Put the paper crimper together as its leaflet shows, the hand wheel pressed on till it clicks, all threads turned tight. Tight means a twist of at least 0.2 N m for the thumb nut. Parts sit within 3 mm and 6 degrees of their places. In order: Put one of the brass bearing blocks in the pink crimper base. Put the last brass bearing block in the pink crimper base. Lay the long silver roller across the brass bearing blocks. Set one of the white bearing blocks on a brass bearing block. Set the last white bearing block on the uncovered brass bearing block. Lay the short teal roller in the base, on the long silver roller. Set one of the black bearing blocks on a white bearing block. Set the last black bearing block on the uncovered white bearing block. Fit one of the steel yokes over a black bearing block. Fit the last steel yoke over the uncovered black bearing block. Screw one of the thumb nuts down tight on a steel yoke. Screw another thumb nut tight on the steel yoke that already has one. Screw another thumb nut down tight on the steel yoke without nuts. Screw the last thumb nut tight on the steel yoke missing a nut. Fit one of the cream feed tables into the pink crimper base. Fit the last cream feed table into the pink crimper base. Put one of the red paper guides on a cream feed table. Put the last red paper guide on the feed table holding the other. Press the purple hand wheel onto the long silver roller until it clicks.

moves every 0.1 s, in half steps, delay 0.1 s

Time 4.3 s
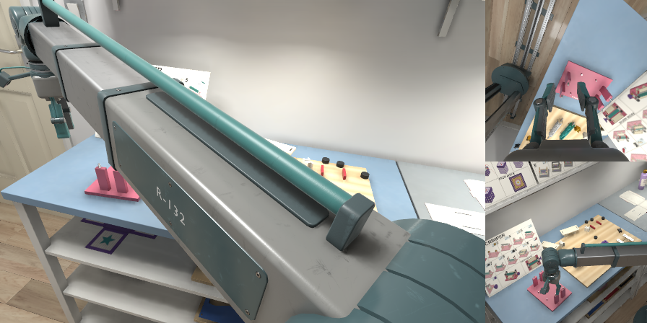C531 R402581412500600500467500594039e419527393

R622542554501470498500
R621540556501470498500
R623542557501470498500
R624542555500470500500
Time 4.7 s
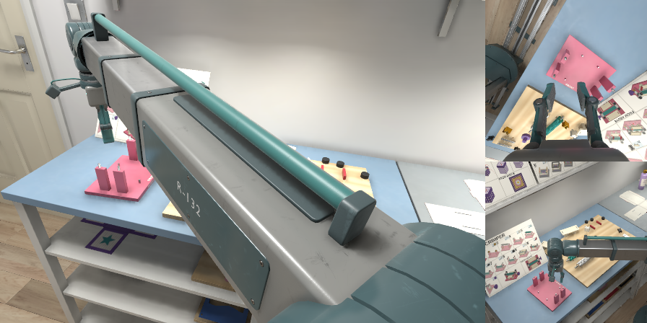C531 R422588421500600500451500587039e437533401

R624542555500470500500
R622542554500470500500
R622542554501470498500
R622542554501470498500
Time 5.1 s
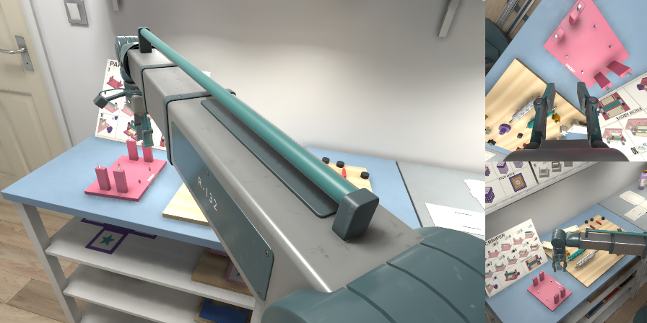C531 R443595430500600499437500577039e455539408

R624540555501470498500
R624542555500470500500
R624542555500470500500
R622542554500470500500
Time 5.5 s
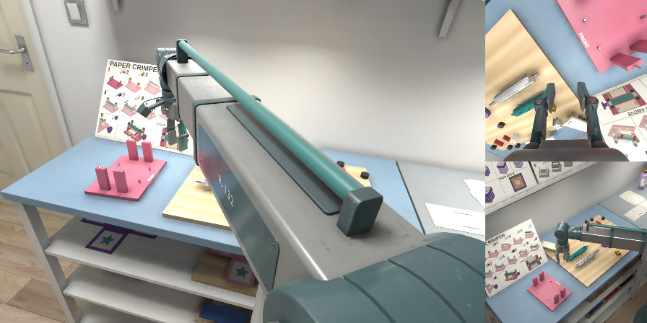C531 R463602439500600499424500565039e473545416

R622540554503470499500
R620540555503470499500
R610536548501474498500
R592532542501478498500
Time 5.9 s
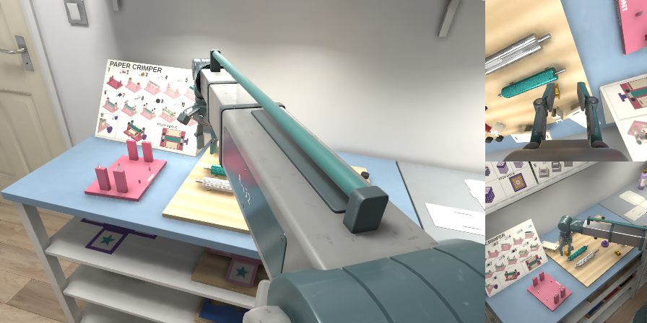C531 R483608448500600500414500551039e490551423

R565522528500484500500
R535512516
hold
hold
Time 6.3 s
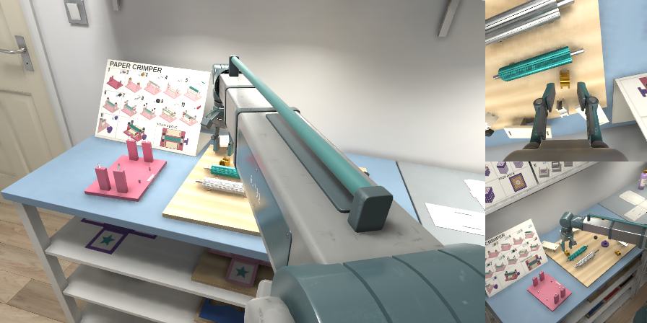C531 R492611451499600500411499545039e497553427

hold
R503522502501500498500
R506544502
R505560503
R503560502
